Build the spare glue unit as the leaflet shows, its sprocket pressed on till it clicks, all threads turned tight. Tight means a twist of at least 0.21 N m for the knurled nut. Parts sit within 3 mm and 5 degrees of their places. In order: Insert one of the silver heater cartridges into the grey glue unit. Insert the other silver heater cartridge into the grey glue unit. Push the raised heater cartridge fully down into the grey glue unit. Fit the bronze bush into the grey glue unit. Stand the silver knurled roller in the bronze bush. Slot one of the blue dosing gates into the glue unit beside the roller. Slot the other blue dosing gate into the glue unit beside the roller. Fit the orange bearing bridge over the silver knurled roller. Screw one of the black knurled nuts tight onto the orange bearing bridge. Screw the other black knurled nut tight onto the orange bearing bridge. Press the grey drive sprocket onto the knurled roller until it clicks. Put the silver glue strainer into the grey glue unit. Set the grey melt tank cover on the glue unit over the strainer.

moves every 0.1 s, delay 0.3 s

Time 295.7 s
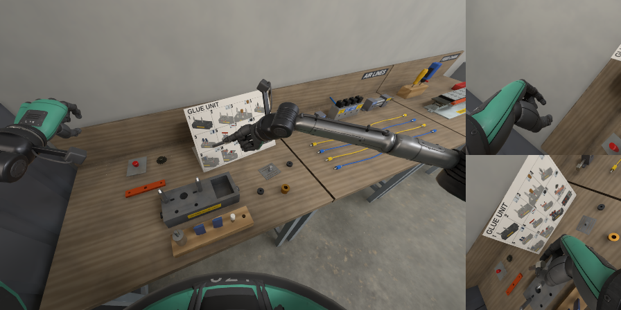C548 R497595354413548506539563567005t515532624i516560625m507544565r490541558l478541553e602553291 L395570342470571564497566425013t515473625i515433625m506457574r490460566l479461560e402589218 E498547

B497508500
B497509500
B497509500
B496509500
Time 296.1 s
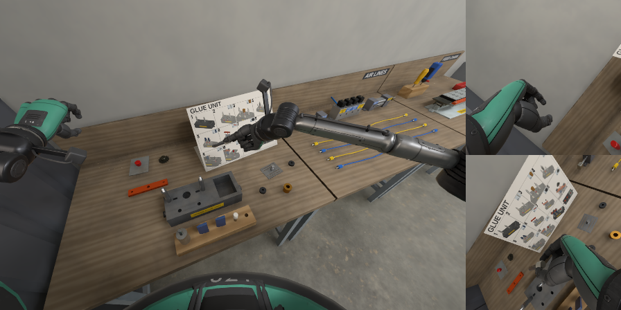C548 R497595354413548506539563567005t515532624i516560625m507544565r490541558l478541553e603553292 L395571342470571564497566425013t515473625i515433625m506457574r490460566l479461560e403589218 E498547

B496510500
B497510500
B497509500
B497507500
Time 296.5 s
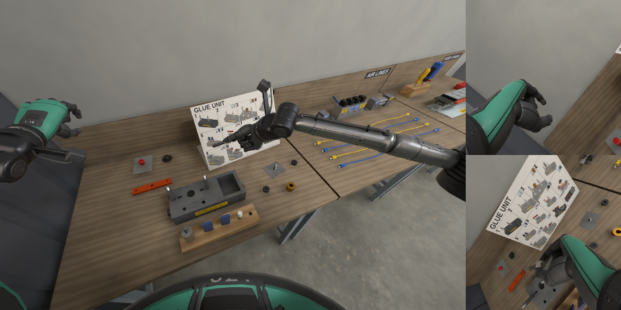C548 R497595354413548506539563567005t515532624i516560625m507544565r490541558l478541553e603553291 L395571342470571564497566425013t515473625i515433625m506457574r490460566l479461560e403589218 E498547

B498506500
B498505500
B499504500
hold
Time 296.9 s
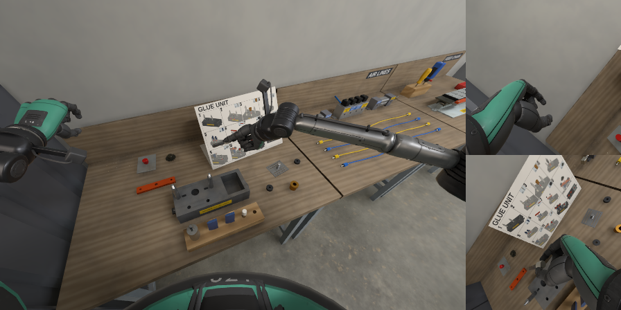C547 R497595354413548506539563567005t515532624i516560625m507544565r490541558l478541553e603553291 L395571342470571564497566425013t515473625i515433625m506457574r490460566l479461560e403589218 E498547

hold
hold
hold
hold
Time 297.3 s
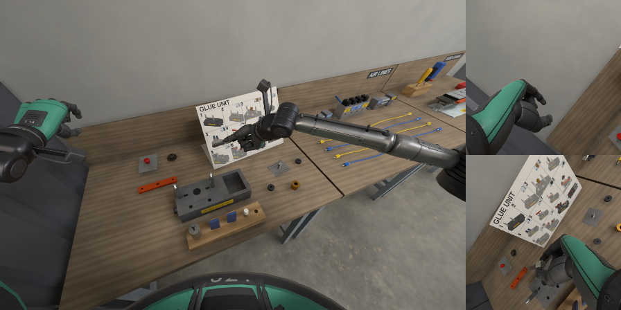C547 R497595354413548506539563567005t515532624i516560625m507544565r490541558l478541553e603553292 L395571342470571564497566425013t515473625i515433625m506457574r490460566l479461560e402589218 E498547

hold
hold
hold
hold
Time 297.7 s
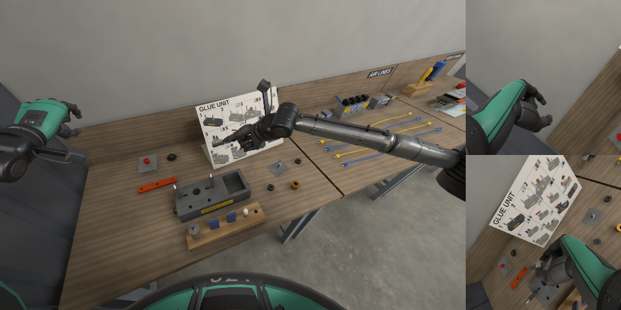C548 R497595354413548506539563567005t515532624i516560625m507544565r490541558l478541553e602553291 L395570342470571564497566425013t515473625i515433625m506457574r490460566l479461560e402589218 E498547

hold
hold
hold
hold
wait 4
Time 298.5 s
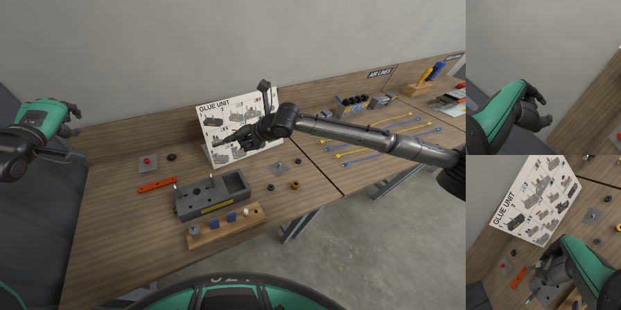C547 R497595354413548506539563567005t515532624i516560625m507544565r490541558l478541553e603553291 L395571342470571564497566425013t515473625i515433625m506457574r490460566l479461560e402589218 E498547

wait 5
R498498498502498497500
R496496495504496494500
R493494492506495490500
R491492489507493488500
R490491488508492487500
R490492488508491486500
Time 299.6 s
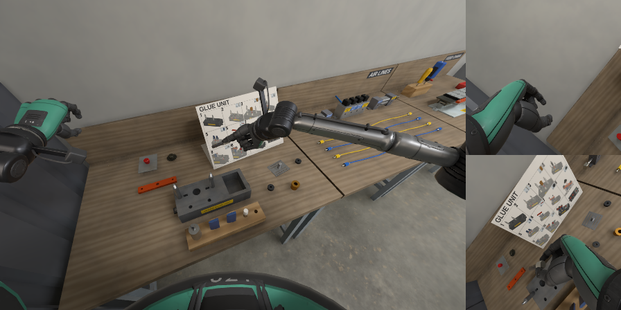C548 R495594352417555505541555573005t515532624i516560625m507544565r490541558l478541553e601551293 L395571342470571564497566425013t515473625i515433625m506457574r490460566l479461560e402589218 E498547

R489492489508490485500
R489494488508490485500
R490495488507490486500e486487511
R490495488506490486500
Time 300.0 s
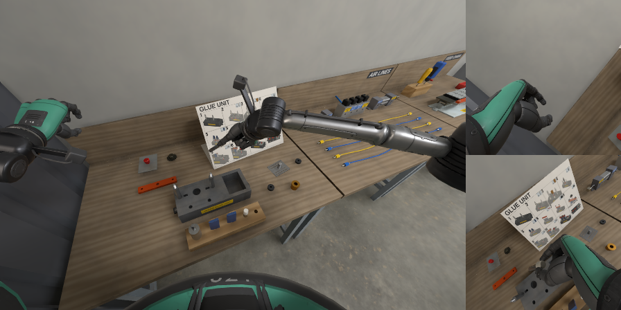C547 R492592347427569503540539583005t515532624i516560625m507544565r490541558l478541553e598549296 L395571342470571564497566425013t515473625i515433625m506457574r490460566l479461560e402589218 E498547

R489496488506489486500
R489499488506488486500
R490503488505488486500
R490508488504488486500
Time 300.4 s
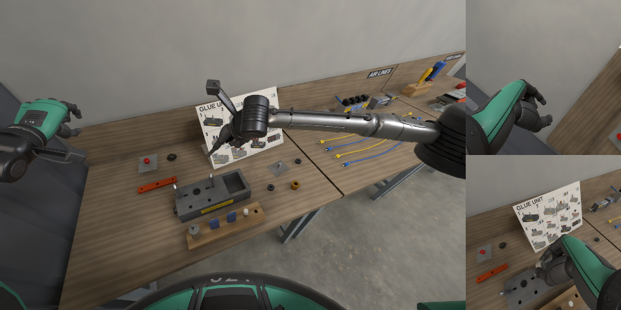C547 R488590341446584501532519593005t515532624i516560625m507544565r490541558l478541553e591543301 L395571342470571564497566425013t515473625i515433625m506457574r490460566l479461560e402589218 E498547

R489515489503488487500
R489521489503487487500
R489529488502487486500e479501507
R489535488502487486500e477502507
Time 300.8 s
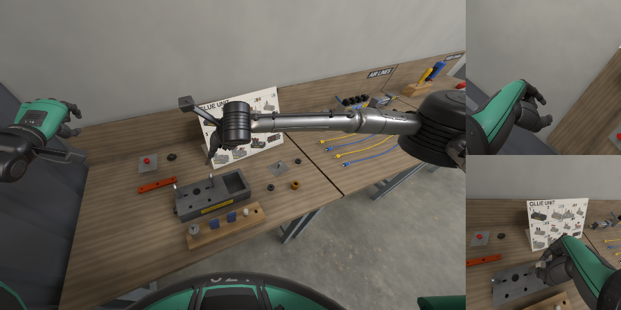C547 R485593337462592499519508598005t515532624i516560625m507544565r490541558l478541553e585541304 L395570342470571564497566425013t515473625i515433625m506457574r490460566l479461560e402589218 E498547

R489540488502487487500r500501500
R490543488501487488500t502509498i501492498m500500499r500501499l500501499
R491538490501489489500t502510497i502490497
R493532492501492491500t502511497i502489497m500500498r500501498e481510501
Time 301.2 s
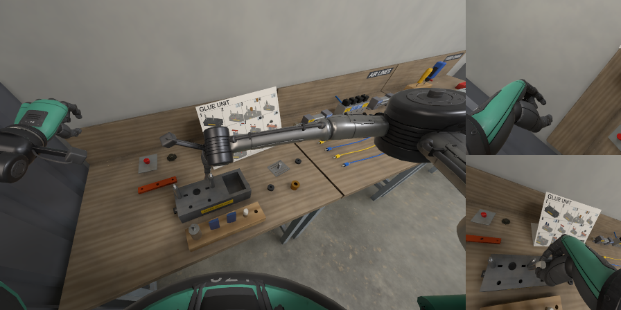C547 R481607332482598497500503600005t515532624i516560625m507544565r490541558l478541553e576542307 L395571342470571564497566425013t515473625i515433625m506457574r490460566l479461560e402589218 E498547

R496525495500495495500t501512497i502487496l500500499e488508500
R498519497500497498500t501514496i502486495r500501499e492505500
R500517498t501511497i501488496m500501499r500501499e496507499
R500513500t501507498i501493498
